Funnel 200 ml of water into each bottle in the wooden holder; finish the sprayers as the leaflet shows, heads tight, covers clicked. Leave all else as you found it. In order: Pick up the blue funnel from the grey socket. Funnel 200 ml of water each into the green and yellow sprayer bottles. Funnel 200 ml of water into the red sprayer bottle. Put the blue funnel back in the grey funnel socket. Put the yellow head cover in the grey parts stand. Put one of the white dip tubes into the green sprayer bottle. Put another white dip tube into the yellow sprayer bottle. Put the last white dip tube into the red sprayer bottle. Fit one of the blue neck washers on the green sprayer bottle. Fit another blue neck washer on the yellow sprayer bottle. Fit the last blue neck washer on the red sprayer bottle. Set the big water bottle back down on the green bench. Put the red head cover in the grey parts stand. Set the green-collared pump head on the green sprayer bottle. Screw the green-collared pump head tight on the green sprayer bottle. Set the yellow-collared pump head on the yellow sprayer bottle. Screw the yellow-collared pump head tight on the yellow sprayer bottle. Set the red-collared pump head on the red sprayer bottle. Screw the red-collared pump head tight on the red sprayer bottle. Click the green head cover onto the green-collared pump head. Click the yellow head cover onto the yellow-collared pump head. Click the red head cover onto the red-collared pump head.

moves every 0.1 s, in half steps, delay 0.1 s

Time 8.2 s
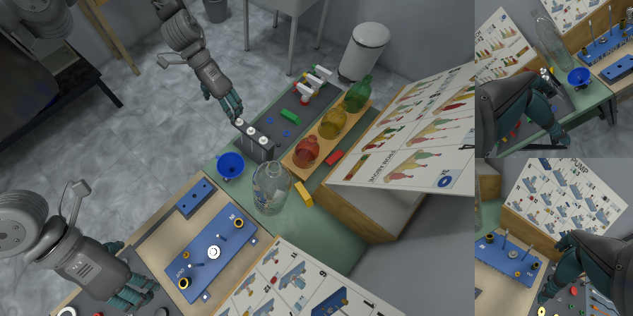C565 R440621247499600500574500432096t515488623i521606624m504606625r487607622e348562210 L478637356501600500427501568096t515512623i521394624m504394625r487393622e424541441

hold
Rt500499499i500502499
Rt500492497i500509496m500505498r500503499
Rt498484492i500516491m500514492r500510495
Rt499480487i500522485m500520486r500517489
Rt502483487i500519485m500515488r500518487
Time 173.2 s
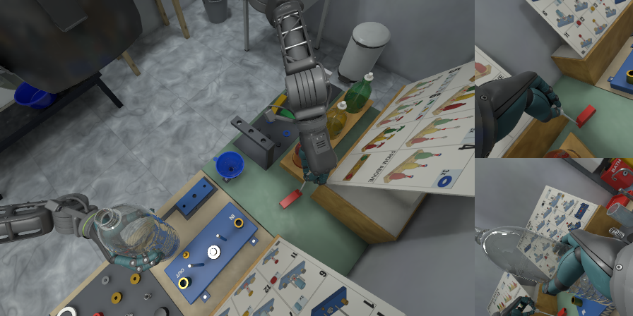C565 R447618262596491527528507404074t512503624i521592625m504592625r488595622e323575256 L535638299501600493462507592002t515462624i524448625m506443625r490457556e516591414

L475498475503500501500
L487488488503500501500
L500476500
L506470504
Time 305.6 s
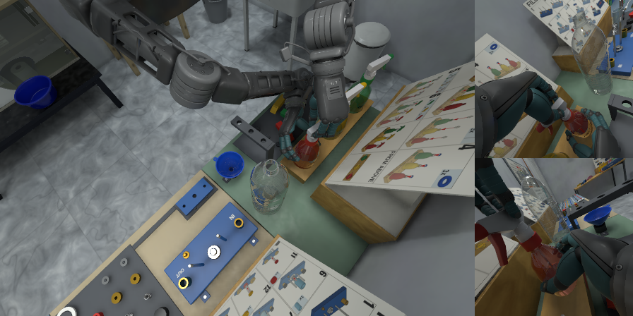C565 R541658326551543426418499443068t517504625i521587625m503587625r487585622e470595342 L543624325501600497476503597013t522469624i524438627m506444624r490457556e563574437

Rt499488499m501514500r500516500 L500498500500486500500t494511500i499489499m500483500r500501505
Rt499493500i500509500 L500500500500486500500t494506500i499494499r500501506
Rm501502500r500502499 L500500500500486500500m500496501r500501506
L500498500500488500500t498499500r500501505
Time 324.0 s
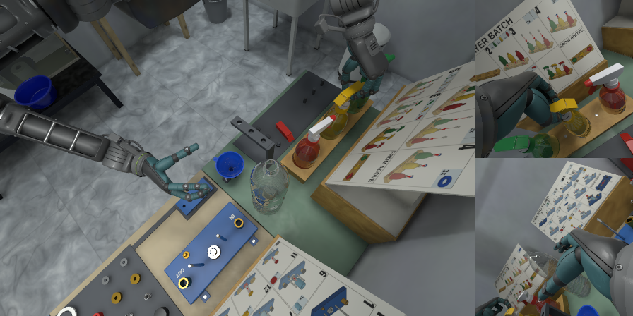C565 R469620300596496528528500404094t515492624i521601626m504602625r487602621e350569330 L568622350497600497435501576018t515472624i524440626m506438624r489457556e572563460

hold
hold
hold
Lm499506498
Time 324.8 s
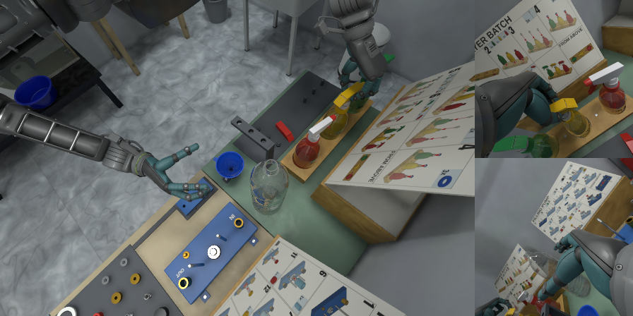C565 R469620300596496528528500404094t515492624i521601626m504602625r487602621e350569330 L568622350498600497435501576018t515472624i524440626m506437625r489457556e572564460

L500512500t506458479i496525488m500518491
L498516501t506457478i495526488m500519491
L499522503501498502500t507456477m499519491
L499526503i496527487r500500499
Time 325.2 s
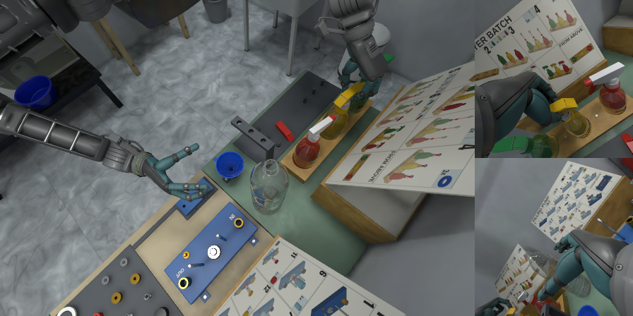C565 R469620300596496528528500404094t515492624i521601626m504602625r487602621e350569330 L568622350498600496435501576017t515471624i523440625m508438624r490457557e572564460

L497530503
Lt506456476i494524489m497520490
L495532504
hold
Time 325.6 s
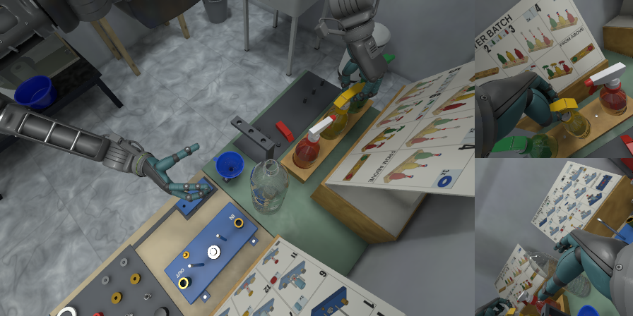C565 R469620300596496528528500404094t515492624i521601626m504602625r487602621e350569330 L568623350497600496434501575016t516471624i526441625m511439624r490457556e572564460

hold
L498500501t503465485i494517493m495515493
L500500500t501487497i497506498m498505498
L499500498t500501500i500499500m501500500
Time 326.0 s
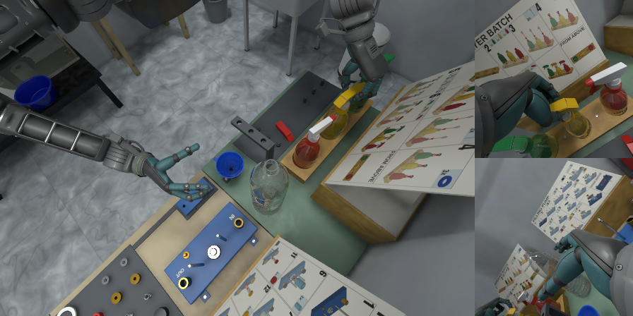C565 R469620300596496528528500404094t515492624i521601626m504602625r487602621e350569330 L568622350497600497434500575017t515472624i528441625m510438624r490457556e572564460

L502500499t501503500i500497500m502498500
Lt501504500i501495500m502496500
L500494500t500508500i500486500m499490500r500502504
L500474500i498489500m498491500r500501505
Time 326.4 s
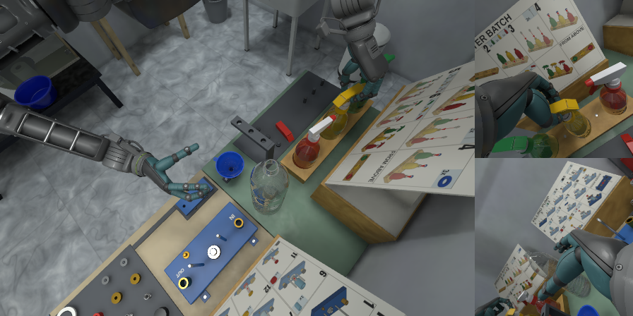C565 R469620300596496528528500404094t515492624i521601626m504602625r487602621e350569330 L568623350497600497434500575025t516476624i528437625m512435624r490457556e572564460

L496452501500498500500t499503500i497493500m496495501r500501505
L475454512500482500500t500499500i497499500m496499501r500501506
L447472523502460499500t500497500r500501505e495478481
L421506533504440500500r500501504e488482458
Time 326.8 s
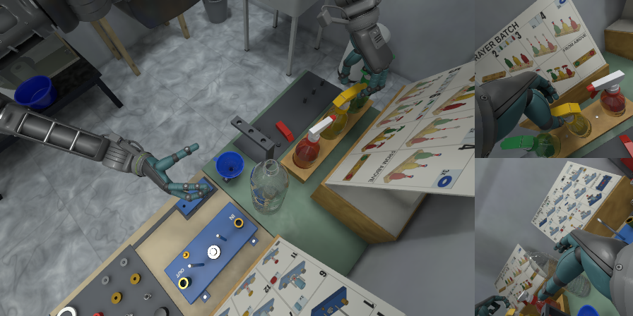C565 R469620300596496528528500404094t515492624i521601626m504602625r487602621e350569330 L565615352497600497428500569037t515480624i525428625m507428625r490459563e571561459

L411534535505426502500
L415564525503422503500r500500501
L427586512503422501500
L438600501504424500500e453562403
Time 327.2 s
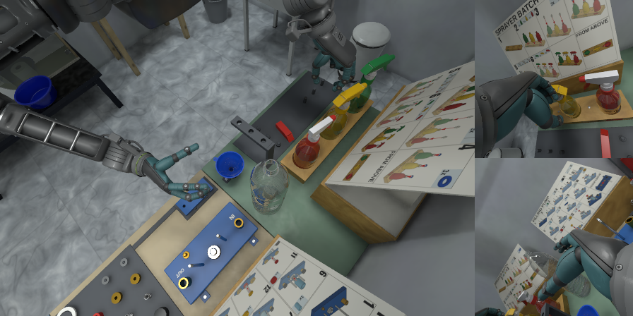C565 R469620300596496528528500404094t515492624i521601626m504602625r487602621e350569330 L548623357496600497403497526035t515478624i524428625m507428625r490460566e566565444

L443604497505426502500e448566413
L447604495503428503500
L447606495503430503500
L451604496503438503500
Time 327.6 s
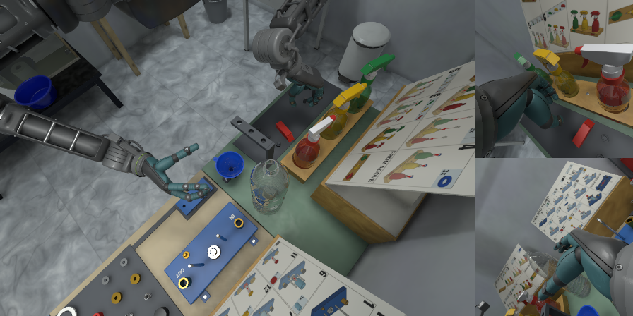C565 R469620300596496528528500404094t515492624i521601626m504602625r487602621e350569330 L537644357496600497404495474035t515478624i524428625m507428625r490460566e555580428

L459600495503450501500
L475582497500470500500e458548476
L488560498500488500500e476526488
L500532500
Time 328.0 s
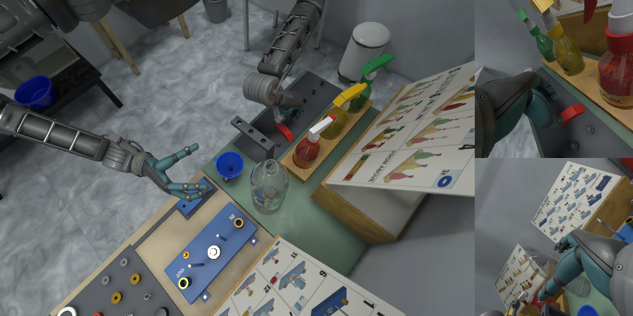C565 R469620300596496528528500404094t515492624i521601626m504602625r487602621e350569330 L530662356496600498416495447035t515478624i524428625m507428625r490460566e547590423

hold
L500500500
hold
hold
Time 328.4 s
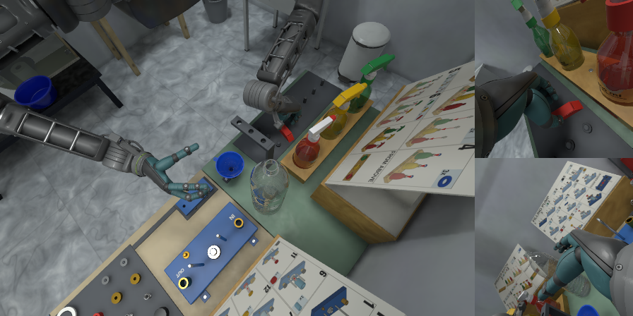C565 R469620300596496528528500404094t515492624i521601626m504602625r487602621e350569330 L530666356495600498416495446035t515478624i524428625m507428625r490460566e546592422

hold
hold
L502498499
hold
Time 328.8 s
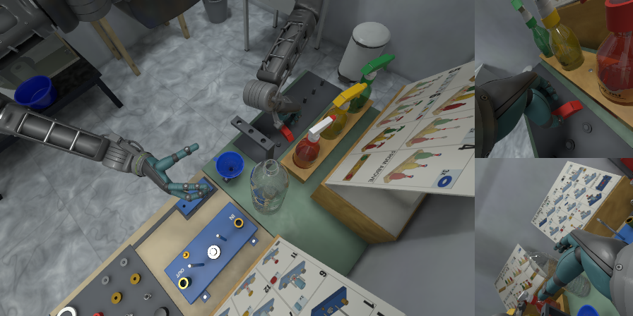C565 R469620300596496528528500404094t515492624i521601626m504602625r487602621e350569330 L530666356495600498416495446035t515478624i524428625m507428625r490460566e546592422

hold
hold
L501516497497498503500t500496500i500505500m500505500
L500530496495496509500
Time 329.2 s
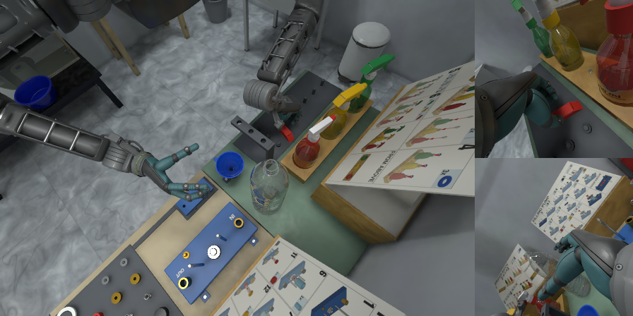C565 R469620300596496528528500404094t515492624i521601626m504602625r487602621e350569330 L530665356495600498416495446035t515478624i524428625m507428625r490460566e546592422

L500538496i500505500m500505500
L499534496497498503500t499497500i500505500m500506500
L497522497t499497500i500505500m500505500
L497508499t500497500i500505500m500506500
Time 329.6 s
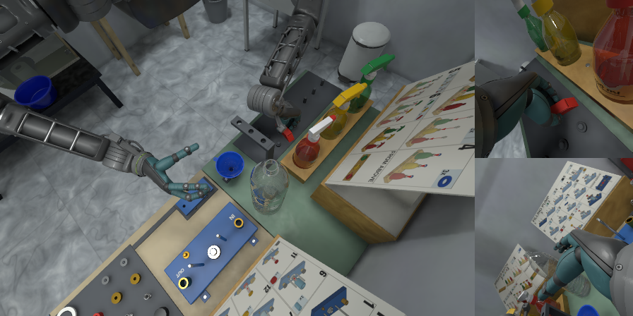C565 R469620300596496528528500404094t515492624i521601626m504602625r487602621e350569330 L530672355492600495418490444025t515474624i524434625m507434626r490460566e545595423

Lt500501500i500505500m500501500
Lt500497499i499502499m500502499
Lt501489497i499504498m499505497r500500498
Lt502481495i498506498m499508497r500500497
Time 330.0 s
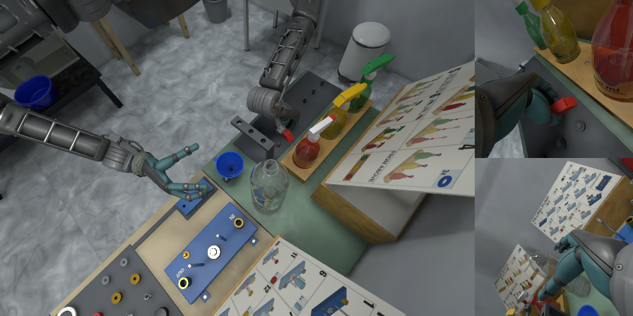C565 R469620300596496528528500404094t515492624i521601626m504602625r487602621e350569330 L530673355491599495418490444021t515474624i524438625m507438625r490460566e544596423

Lt502479494i499508497m499509496
L500496500i499509497r500500497
L500478500t501482495i499510497m500510496r500500497
L502454499500502500500
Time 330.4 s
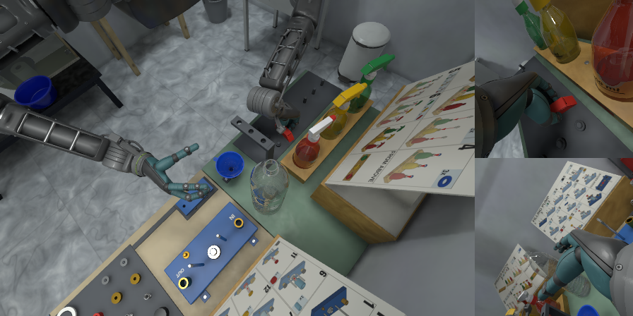C565 R469620300596496528528500404094t515492624i521601626m504602625r487602621e350569330 L530672355491599495418490444018t515471624i524438625m506438625r490459562e545595423

L504428494500510500500r500500497e523458504
L506412487500524500500
L509402473499544498500
L511402463499564498500t502481494i498509497r500499498
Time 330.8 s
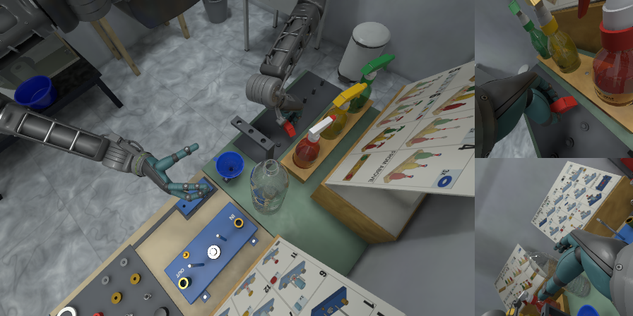C565 R469620300596496528528500404094t515492624i521601626m504602625r487602621e350569330 L530657353491599495412490454018t515472624i524438625m507438625r490459559e550586423

L515400457499574498500e526424507
L515402455499578498500e527424513
L515400455499580498500r500499499e528426521
L515402455499580498500
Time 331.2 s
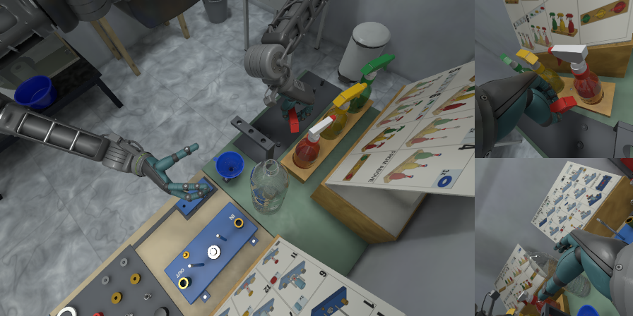C565 R469620300596496528528500404094t515492624i521601626m504602625r487602621e350569330 L533637344491600500400491505018t515471624i524438625m507438625r490458557e555571426

L520404451499580498500
L525412445500580500500
L536428438500576500500e511466517
L541448436497570499500
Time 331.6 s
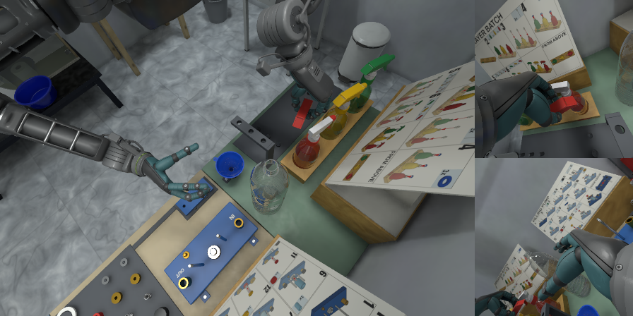C565 R469620300596496528528500404094t515492624i521601626m504602625r487602621e349570330 L537618334493600504419492558018t515471624i524438625m507438625r490458556e558561430

L534480450497552499500
L522508470499532498500
L509516486500514500500
hold
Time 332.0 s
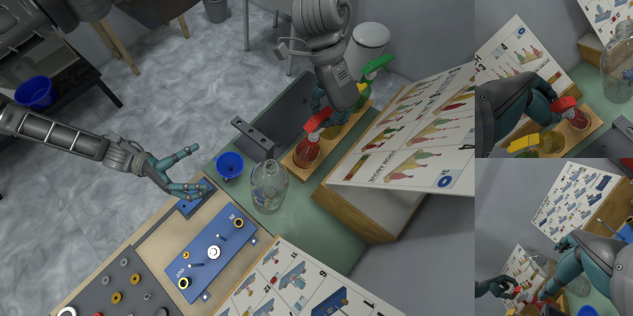C565 R469620300596496528528500404094t515492624i521601626m504602625r487602621e350569330 L544614325496600505441493581018t515471624i524438625m507438625r490458556e558562430

L500502500
hold
hold
L498508501499502498500
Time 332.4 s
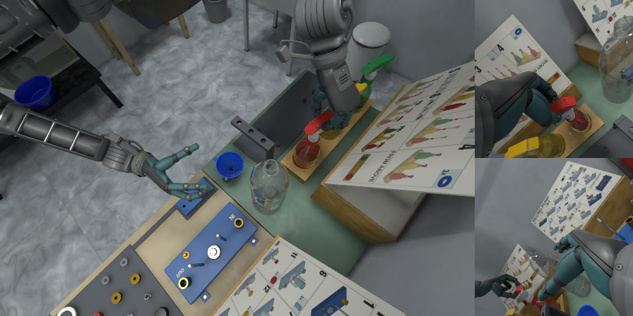C565 R469620300596496528528500404094t515492624i521601626m504602625r487602621e350569330 L544615325496600505442493581018t515471624i524438625m507438625r490458556e559562431

L498512501499502496500
L498516501499502496500
L500514500
L500516500
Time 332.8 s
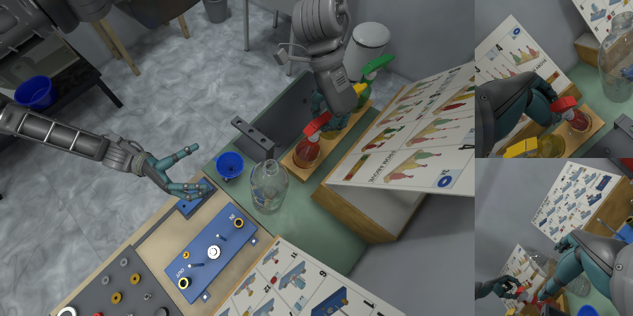C565 R469620300596496528528500404094t515492624i521601626m504602625r487602621e350569330 L544617325498600504443495582018t515471624i524438625m507438625r490458556e559563431

L500518500
L500518500
L500516500
L500514500
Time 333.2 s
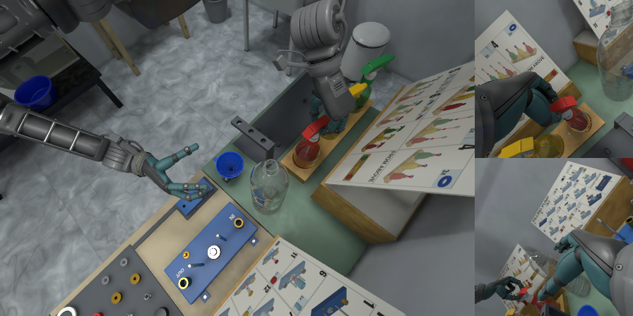C565 R469620300596496528528500404094t515492624i521601626m504602625r487602621e350569330 L544621325498600504443495582018t515471624i524438625m507438625r490458556e559565431

L500512500
hold
L500502500
hold
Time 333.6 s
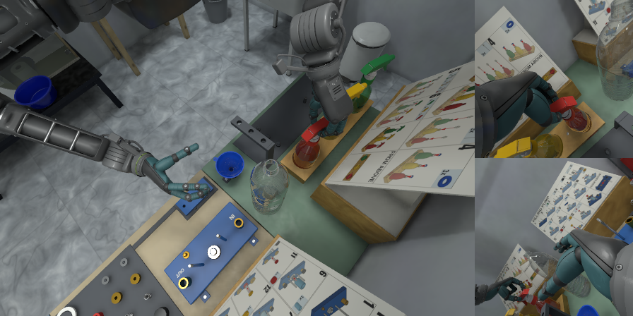C565 R469620300596496528528500404094t515492624i521601626m504602625r487602621e350569330 L544622325498600504443495582018t515471624i524438625m507438625r490458556e559566431

hold
L500504500t502470489i498514495m498515493
L500510500t505459479i497521491m498521489
L500516500t505458478m498522488
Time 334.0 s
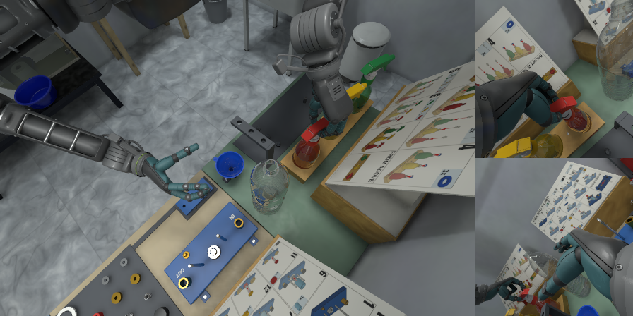C565 R469620300596496528528500404094t515492624i521601626m504602625r487602621e350569330 L544622325498600504443495582018t514471624i524438625m506439625r490458556e559566430

L499522503t506457477i496522490m499523488r499499499
L497524503i495522491
L497528503t506457478i495521491
L498530505
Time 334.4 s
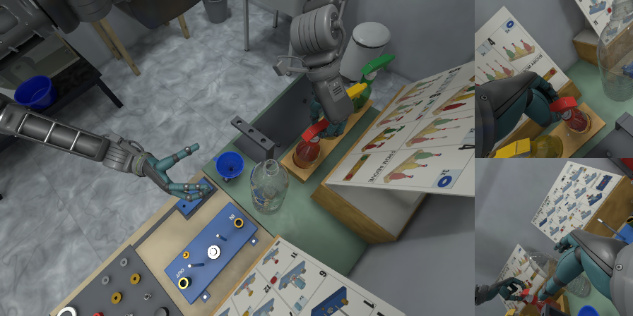C565 R469620299596496528528500404094t515492624i521601626m504602625r487602621e350569330 L544623324498600504443496582017t514471623i526440625m506439625r489457556e559567430

L496532506
hold
hold
L498500501t505465485i494515494m499516492
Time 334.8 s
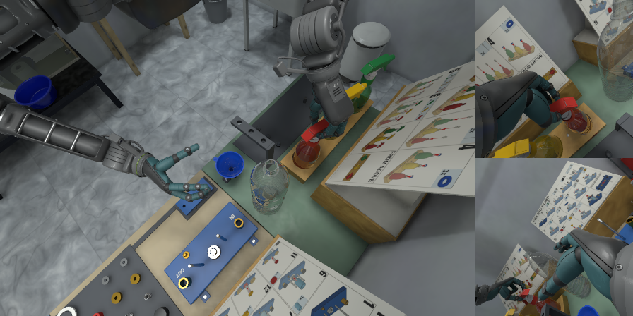C565 R469620299596496528528500404094t515492624i521601626m504602625r487602621e350569330 L544623324498600503442496582016t514472624i528441624m506440624r489457556e559567430

L500498500t501487497i497505499m500506498
L499498498t500501500i500499500m500499500
Lt500503500i502497500m501497500
L500498500t500504499i502495499m500495499
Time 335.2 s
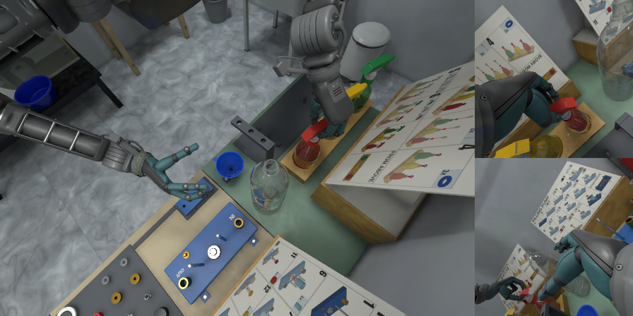C565 R469620300596496528528500404094t515492624i521601626m504602625r487602621e350570330 L544623324498600505443495582020t513474624i527440625m506439625r489457556e558567430

L500494500t501506500i500489500m500490500r500502504
L500476500t502505500i498491500r501503506
L501458502t502502501i497494501m500495501r501502507
L499446513t501499501i497498501r500501506
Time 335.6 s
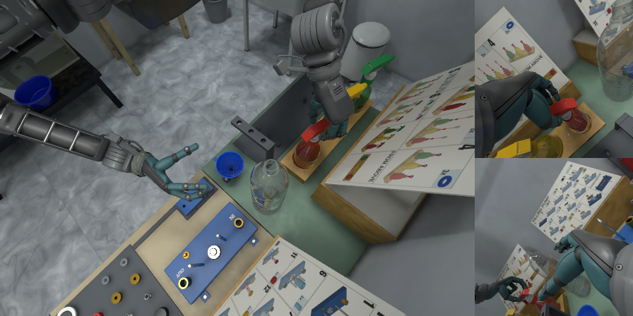C565 R469620300596496528528500404094t515492624i521601626m504602625r487602621e350569330 L544620324498600504443495582036t514480624i527430625m506429625r490459560e558565430

L495442530r500500504
L490444556r500500503e525464542
L487452576
L486458585
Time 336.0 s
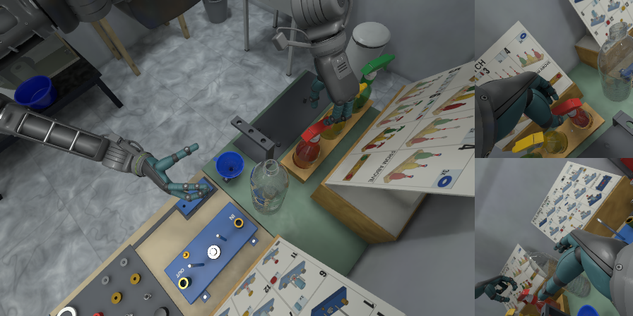C565 R469620300596496528528500404094t515492624i521601626m504602625r487602621e350569330 L542608332498600504443496582035t515478625i524428626m506429625r490460565e563559438

L488462578
L490470562
L492480544
L496490523
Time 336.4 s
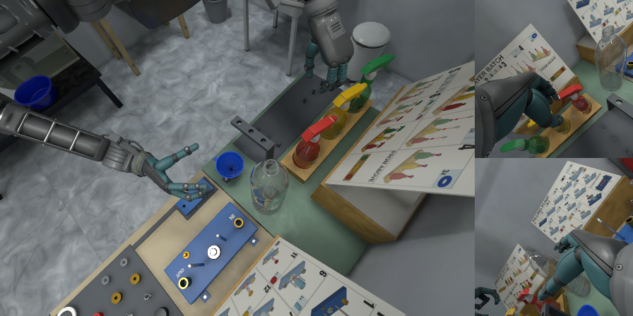C565 R469620300596496528528500404094t515492624i521601626m504602625r487602621e350569330 L540602346498600504443496582035t515478625i524428626m506429625r490459566e567557447

L498496507
hold
hold
L500500500
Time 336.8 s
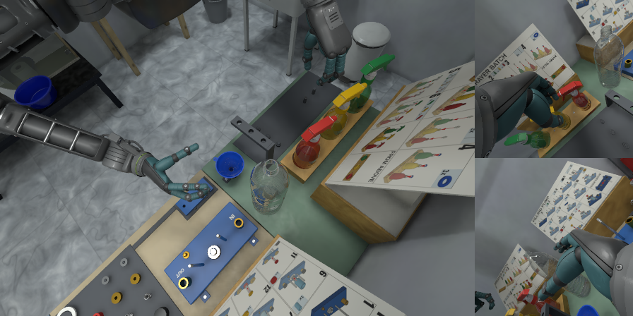C565 R469620300596496528528500404094t515492624i521601626m504602625r487602621e350569330 L540600349498600504443495582035t515478625i524428626m506429625r490459566e568556449

hold
hold
hold
hold
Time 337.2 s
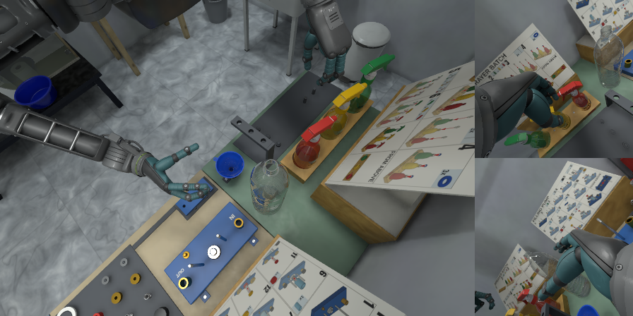C565 R469620300596496528528500404094t515492624i521601626m504602625r487602621e350569330 L540600349498600504443495582035t515478625i524428626m506429625r490459566e568556449

hold
hold
hold
hold
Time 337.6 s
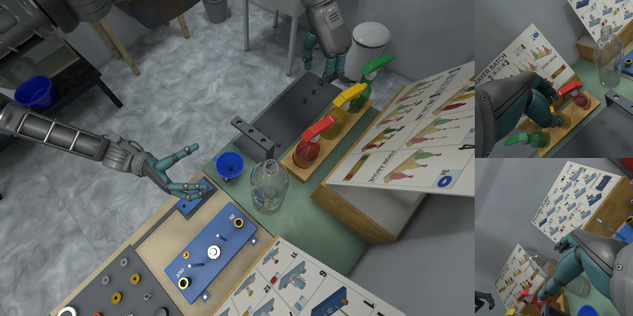C565 R469620300596496528528500404094t515492624i521601626m504602625r487602621e350569330 L540600349498600504443495582035t515478625i524428626m506429625r490459566e568556449

hold
hold
hold
hold
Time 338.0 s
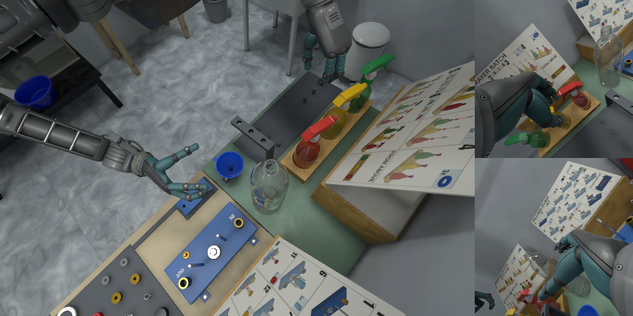C565 R469620300596496528528500404094t515492624i521601626m504602625r487602621e350569330 L540600349498600504443495582035t515478625i524428626m506429625r490459566e568556449

done
